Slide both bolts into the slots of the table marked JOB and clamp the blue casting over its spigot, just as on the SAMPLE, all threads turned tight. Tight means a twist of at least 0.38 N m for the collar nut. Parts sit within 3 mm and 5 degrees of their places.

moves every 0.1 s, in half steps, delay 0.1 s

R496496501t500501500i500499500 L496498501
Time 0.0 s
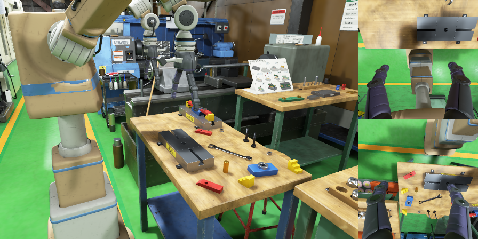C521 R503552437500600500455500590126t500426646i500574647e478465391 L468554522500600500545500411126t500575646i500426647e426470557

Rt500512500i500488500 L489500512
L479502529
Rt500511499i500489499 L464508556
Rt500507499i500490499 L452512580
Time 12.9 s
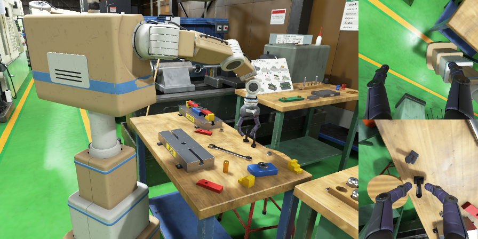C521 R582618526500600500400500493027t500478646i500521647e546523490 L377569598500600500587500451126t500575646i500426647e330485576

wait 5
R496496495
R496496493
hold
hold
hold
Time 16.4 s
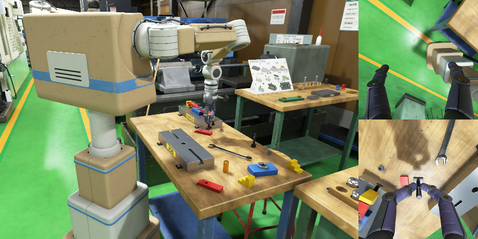C521 R533605532500600500453500412004t500490646i500511646e549506488 L377569598500600500587500451126t500575646i500426647e330485577

R377498512501426502500
R375498513501428502500
R377498512500432500500e429496566
R379502514500440500500e423500564
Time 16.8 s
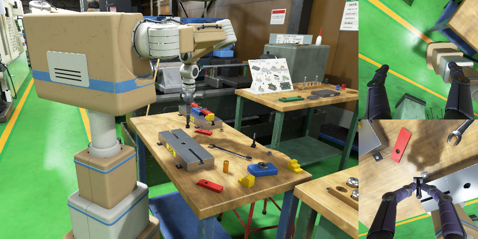C521 R507605536500600500503500400004t500490646i500511646e539506500 L377569598500600500587500451126t500575646i500426647e330485577

R387512511500446500500e417510559
R413524508501458502500e433516544
R453538503501472502500e460530526
R483536499501486502500e481532514
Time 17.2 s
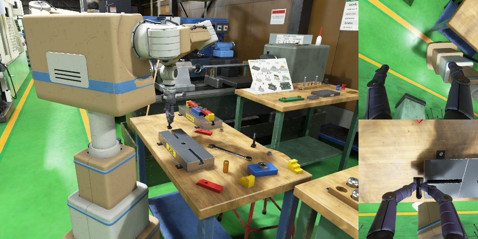C521 R486609539500600500537500407004t500490646i500511646e523507512 L376569598500600500587500451126t500575646i500426647e330485576

R497516497e495516504
Rt500513494i500480490e499502502
R501498498t500508496i500487494
R501498498500500500500t500506497i500489495
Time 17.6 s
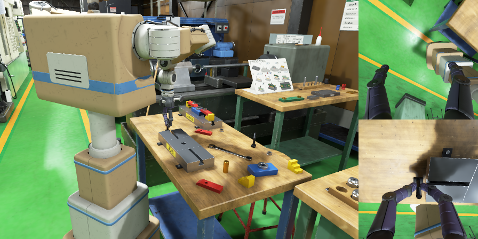C521 R486613539500600500541500409004t500490646i500511646e521510513 L377569598500600500587500451126t500575646i500426647e330485576

hold
Rt500507497
Ri500490496
hold
hold
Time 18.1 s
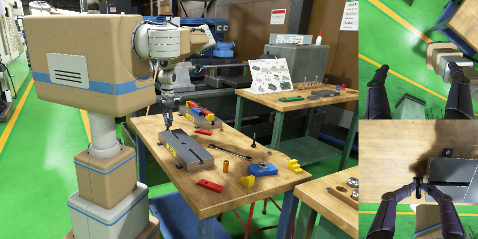C521 R486613539500600500541500409005t500489646i500511646e521510513 L377569598500600500587500451126t500575646i500426647e330486576

hold
R501498496498498499500
R501500496492496494500
R500500494489498491500
R502500493
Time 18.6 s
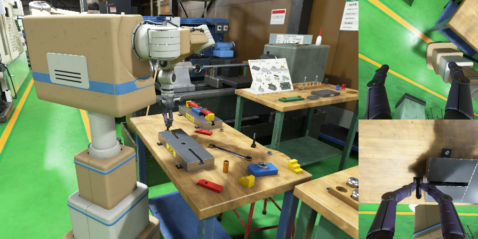C521 R486613538502600497542497409005t500489646i500511646e519510514 L377569598500600500587500451126t500575646i500426647e330486576

R504498491
R507498488
R506496486
R506498486
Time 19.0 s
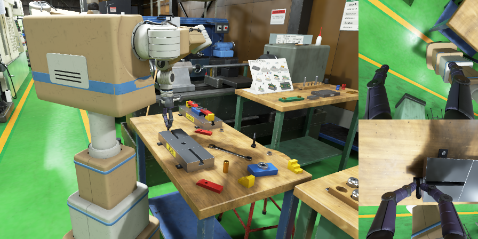C521 R486613537504600494542493410005t500489646i500511646e518511515 L377569598500600500587500451126t500575646i500426647e330486576

R504496486t500508497i500488495
R504498486t500510496i500486494
R504496486502498501500t500513495i500482492
R506498486t500514494i500480490
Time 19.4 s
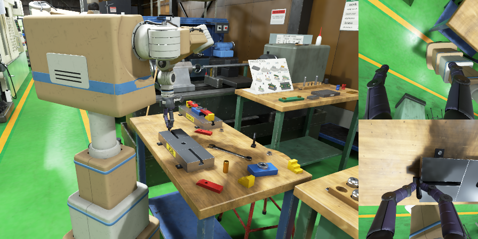C521 R487613535504600494542493410005t500489646i500511646e519510514 L377569598500600500587500451126t500575646i500426647e330486576

R504498486t500515493i500477488
hold
hold
R504498486
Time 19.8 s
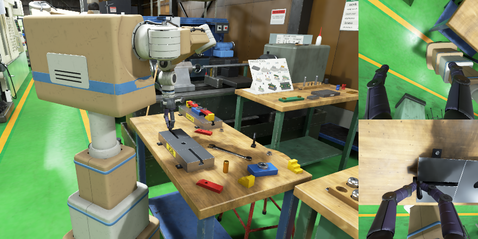C521 R488613533504600496543494410004t500490646i500511646e521510513 L377569598500600500587500451126t500575646i500426647e330486576

R510496476
R515498465502500501500
R518498460
R520496453
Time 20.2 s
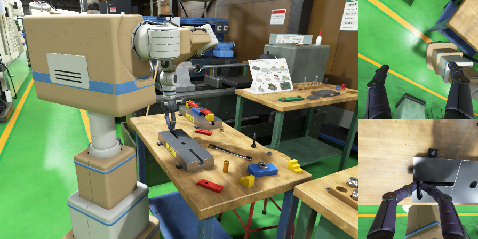C521 R490613530504600496543495410004t500490646i500511646e524510511 L377569598500600500587500451126t500575646i500426647e330486576

R521496450
R521498450
R522498452
R519496457
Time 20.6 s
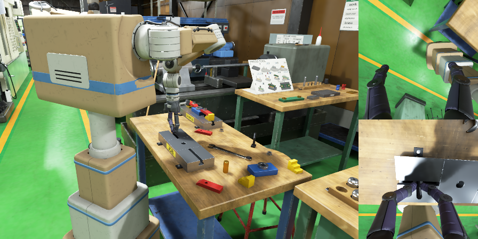C521 R494613520503600497543496410004t500490646i500510646e531510507 L377569598500600500587500451126t500575646i500426647e330486576

R515496465502500501500
R511498472
R509498479
hold
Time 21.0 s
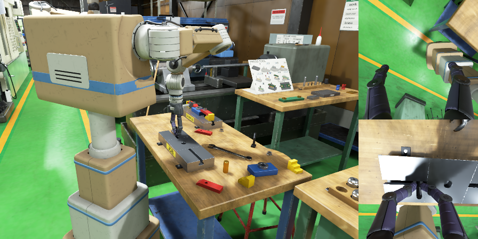C521 R497613514503600498543497410004t500490646i500510646e536510503 L377569598500600500587500451126t500575646i500426647e330486576

hold
hold
R501498496t500508497i500488495
R501500496t500501500i500499500
Rt500498500i500502500
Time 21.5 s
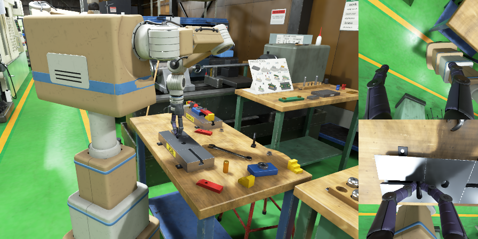C521 R498613512503600498543497410005t500489646i500511646e536510502 L377569598500600500587500451126t500575646i500426647e330486576

R499494496502500501500t500496500i500504500
R501474498503500503500t500490499i500510499
R508452498504502505500t500489500i500510500
R533436499503508503500t500493500i500507500e533442462
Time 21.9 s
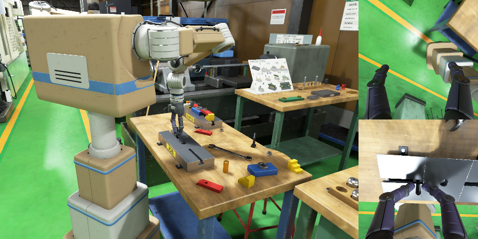C521 R498610512501600499543499410018t500482646i500517646e537509501 L377569598500600500587500451126t500575646i500426647e330486576

R564432498501514502500t500498500
R595452498500522500500
R618478498500530500500e564492405
R630496496500536500500e559514402
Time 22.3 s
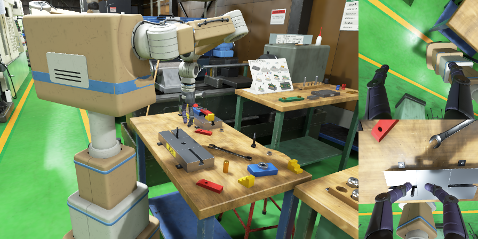C521 R512600512500600500532500405028t500478646i500522646e546498490 L377569598500600500587500451126t500575646i500426647e330485576

R632498498500540500500
R630498496499542498500
R624498498499542498500
R627498499499544498500
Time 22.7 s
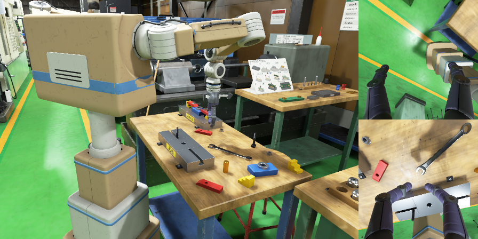C521 R539599512499600500504500400028t500478646i500522646e556501471 L377569598500600500587500451126t500575646i500426647e330485576

R629498499499544498500e508518477
R629498499501542498500
R626498497501540498500
R622500498499534498500
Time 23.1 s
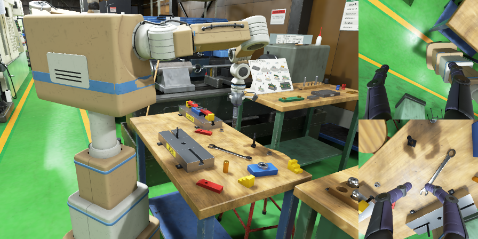C521 R565600512499600500474500404028t500478646i500522646e558503464 L377569598500600500587500451126t500575646i500426647e330486576

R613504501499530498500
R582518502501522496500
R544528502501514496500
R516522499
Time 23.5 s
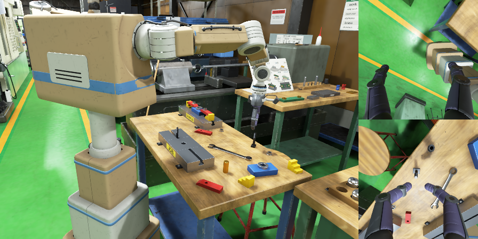C521 R585602511499600500456500410028t500478646i500522646e557507470 L377569598500600500587500451126t500575646i500426647e330485576

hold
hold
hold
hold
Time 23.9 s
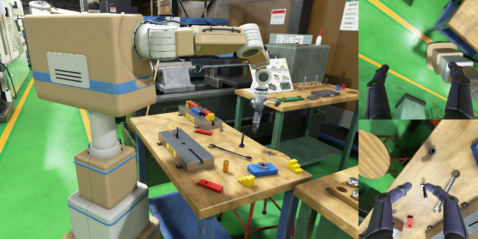C521 R587605511500600500454500411028t500478646i500522646e556510472 L377569598500600500587500451126t500575646i500426647e330485576

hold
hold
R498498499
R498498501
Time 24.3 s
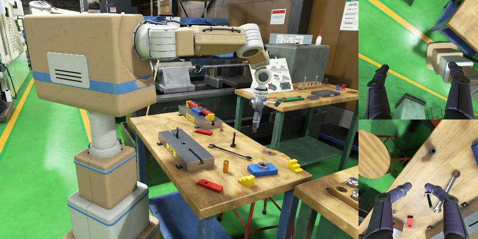C521 R587605512500600500454500411028t500478646i500522646e556510472 L377569598500600500587500451126t500575646i500426647e330485576

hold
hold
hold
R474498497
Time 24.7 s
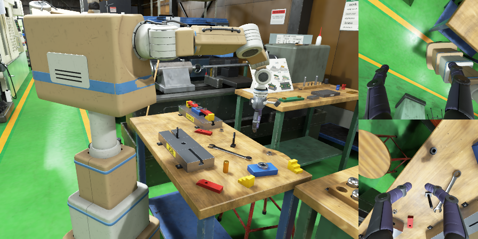C521 R587605512500600500454500411028t500478646i500522646e556510473 L377569598500600500587500451126t500575646i500426647e330485576

R447498496e509502474
R420496496
R403496496
R410496499
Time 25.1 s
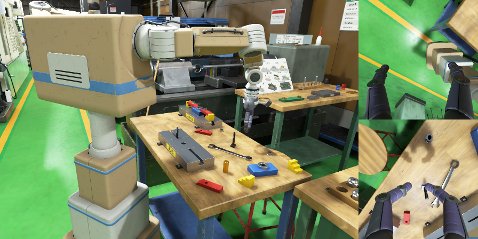C521 R575605512501600500454500411028t500478646i500522646e558510467 L377569598500600500587500451126t500575646i500426647e330486576

R430498497
R460498497
hold
R498498499501498502500
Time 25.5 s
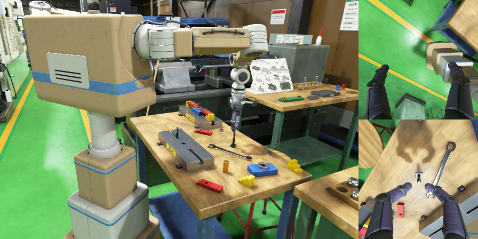C521 R563605512501600500454500411028t500478646i500522646e559509464 L377569598500600500587500451126t500575646i500426647e330486576

R499498498
hold
hold
hold
R497512497500502500500
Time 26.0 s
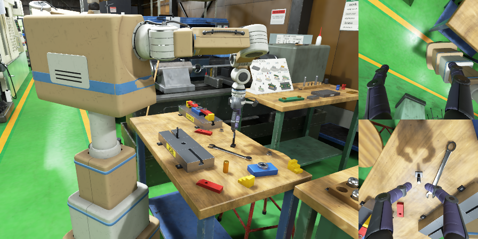C521 R563605512500600500455500411028t500478646i500522646e559509464 L377569598500600500587500451126t500575646i500426647e330486576

R497528497
R497544497500502500500
R497552497500502500500
R497550497
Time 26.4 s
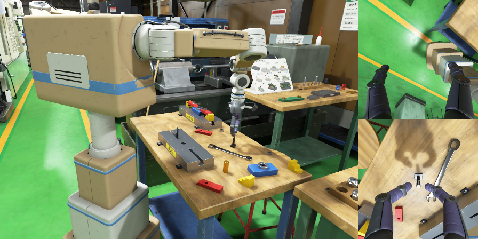C521 R563612512500600500454500411028t500478646i500522646e558512466 L377569598500600500587500451126t500575646i500426647e330486576

R499538496
R499520498
hold
hold
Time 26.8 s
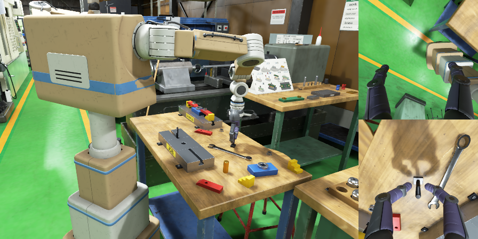C521 R563619512500600500454500411028t500478646i500522646e557517467 L377569598500600500587500451126t500575646i500426647e330486576

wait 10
Rt500505500i500495500
hold
hold
Rt500505500i500495500
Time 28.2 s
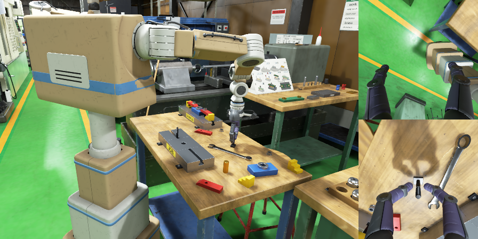C521 R563619512500600500454500411021t500481646i500519647e557517467 L377569598500600500587500451126t500575646i500426647e330486576

Ri500495500
Rt500505500i500495500
Rt500505500i500495500
Rt500505500i500495500
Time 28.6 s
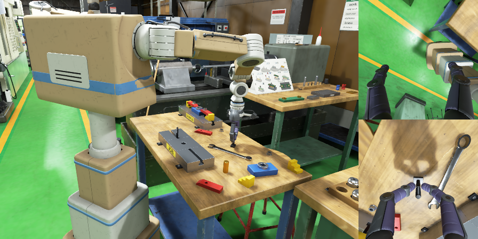C521 R563619512500600500454500411011t500486646i500514647e557517467 L377569598500600500587500451126t500575646i500426647e330486576

Rt500501500i500499500
Rt500505497i500491496
R501498498t500511494i500482491
Rt500516492i500476487
R499490498t500515493i500477488
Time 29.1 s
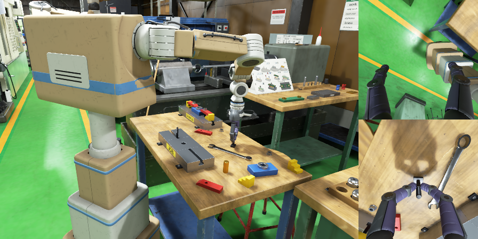C521 R563619512500600500454500411005t500489645i500511646e557517467 L377569598500600500587500451126t500575646i500426647e330486576

R497474497
R497456497
R498440499t500510496i500484493
R499436498t500508497i500487495
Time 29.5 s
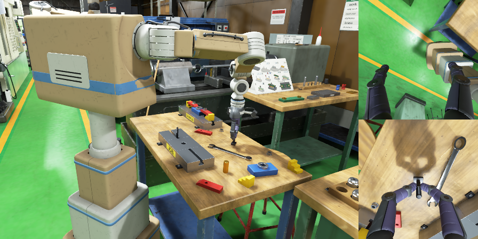C521 R563615511500600500454500411004t500490645i500511646e558515466 L377569598500600500587500451126t500575646i500426647e330486576

R499444498t500510496i500484493
R499460498t500512494i500482491
Rt500513494i500479490
Rt500515493i500477488
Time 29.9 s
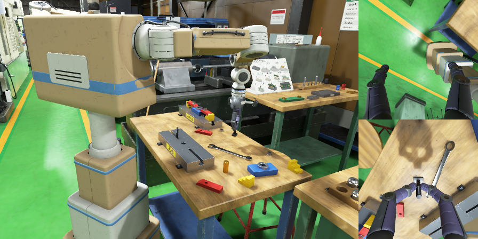C521 R563604511500600500454500411005t500490645i500511646e559510463 L377569598500600500587500451126t500575646i500426647e330486576

hold
hold
Rt500514493 B499500497
B495498485
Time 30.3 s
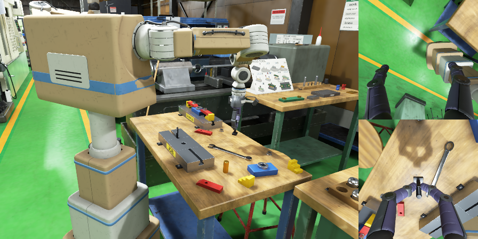C521 R563603511500600500454500411004t500490645i500511646e559509464 L377569598500600500587500451126t500575646i500426647e330486576

B490497467
B485495450
B481495438
B479494431
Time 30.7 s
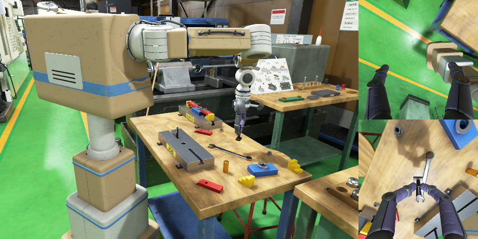C521 R565603492500600500445500417004t500490645i500510646e556509449 L388569598500600500581500442126t500575646i500426647e337486580

B479494433
R498496501 B481494438
B485496451
B490497467
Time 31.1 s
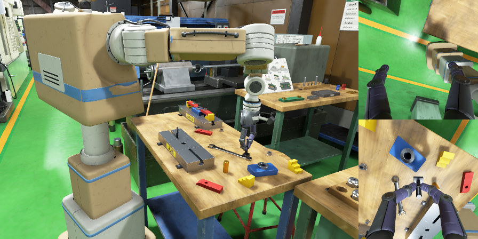C521 R563603458500600500431500428004t500490645i500510646e546509416 L409569593500600500570500428126t500575646i500426647e356486586

hold
hold
hold
hold
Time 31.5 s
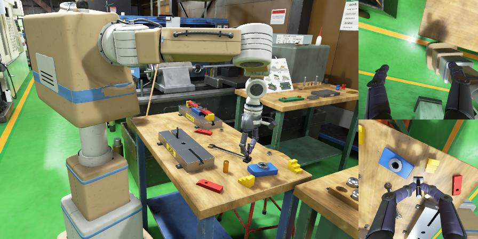C521 R562603451500600500428500431004t500490645i500510646e542509407 L413569593500600500567500425126t500575646i500426647e362486587

hold
hold
hold
hold
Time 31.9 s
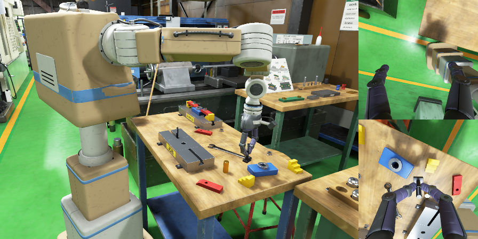C521 R561603451500600500428500431004t500490645i500510646e542509407 L413569592500600500567500425126t500575646i500426647e361486587

R475498501500486500500
R449498504500468500500
R421498506500442500500
R403498509500420500500
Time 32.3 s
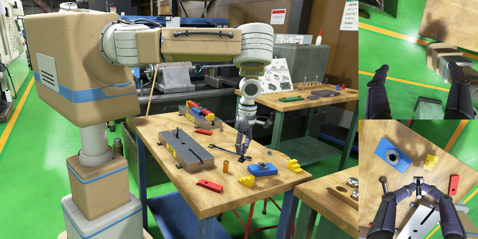C521 R555603452500600500439500421004t500490645i500510646e542509406 L413569593500600500567500425126t500575646i500426647e361486587

R395500509500406500500
R395502511500400500500
R399514510501402502500e505504534
R407528508501410502500
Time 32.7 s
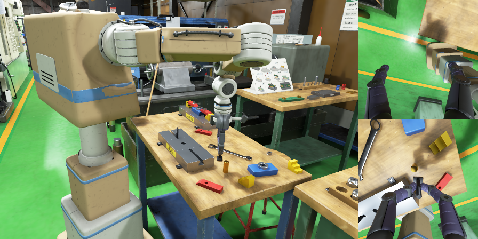C521 R534604454501600500501500400004t500490645i500510646e542509407 L413569593500600500567500425126t500575646i500426647e361486587

R438540503501436502500
R471544500500460500500
R494530500500482500500
hold
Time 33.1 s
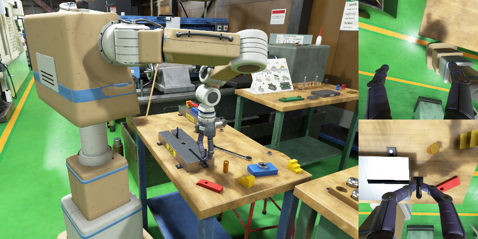C521 R524613455501600500541500409004t500490645i500510646e542514414 L413569593500600500567500425126t500575646i500426647e361486587

Rt500512495i500481491
Rt500507497i500488495
Rt500505498i500490496
hold
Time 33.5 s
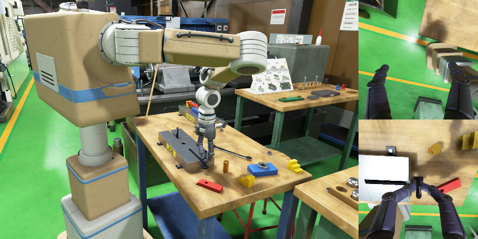C521 R524613455500600500542500409005t500489646i500511646e542515415 L413569593500600500567500425126t500575646i500426647e361486587

hold
Rt500507497
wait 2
R495498497505500503500
R494500500510500505500
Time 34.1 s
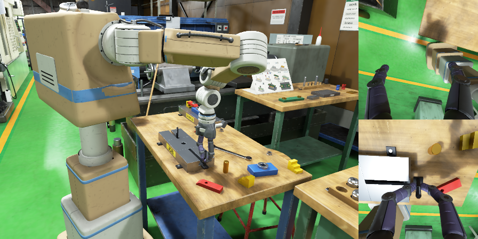C521 R524613456500600500542500409005t500489646i500511646e542515415 L413569593500600500567500425126t500575646i500426647e361486587

R494500502
R495498504
R493498506
R494498508
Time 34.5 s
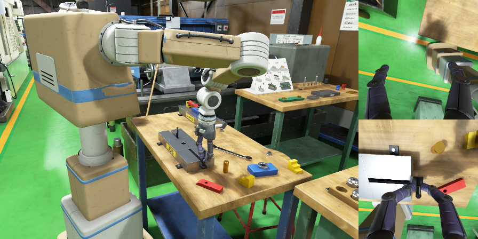C521 R523614456498600504542505409005t500489646i500511646e542515412 L413569593500600500567500425126t500575646i500426647e361486587

R495498510
R495496510
R494496508
R494496508t500508496i500487494
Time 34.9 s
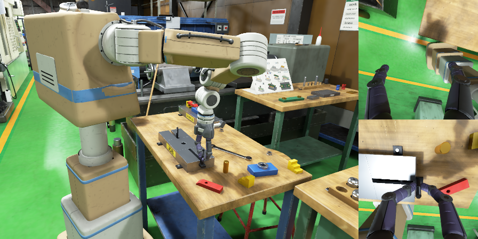C521 R522614459498600504542505409005t500489646i500511646e542515414 L413569593500600500567500425126t500575646i500426647e361486587

R494498508498500501500t500511495i500484493
R493498510t500512494i500482491
Rt500514493i500479489
Rt500515493i500478488
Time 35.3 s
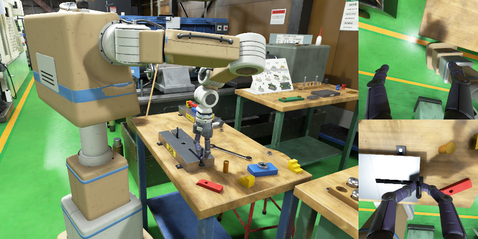C521 R521614461498600503542504409004t500490645i500510646e542516417 L413569593500600500567500425126t500575646i500426647e361486587

Ri500478489
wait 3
R494496508499500498500
R490496517
R485496529498498499500
